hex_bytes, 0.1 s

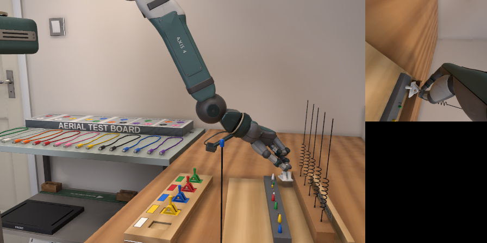R 254 282 858, 56 67 -49, 68 -3 73, 0, tips 15 39 124, 16 56 125, 6 44 67. Base. Camera 342, 0 19 98, 100 1 0

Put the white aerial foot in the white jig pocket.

7C98037CE800800800FFB800800800800800800801801811800800800
